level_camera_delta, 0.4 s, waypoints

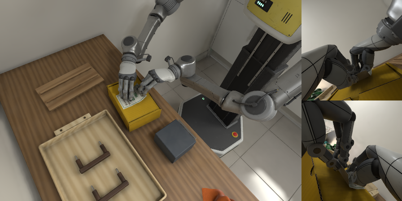R -49 670 460, -5 76 -65, -6 -65 -76, 0, tips 19 53 131, 27 60 137, 6 56 135, -12 51 131. L 2 649 484, -68 62 -39, 46 78 42, 0, tips 17 -41 134, 24 -53 135, 7 -56 135, -11 -52 131. Base. Camera 751, 6 83 55, 100 -7 0

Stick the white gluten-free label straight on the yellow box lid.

R502506501501500499501t499497500i498491497m500497499r500500500 L500498500500500500500t500502499i500495501m500496500r500497500 B500500500
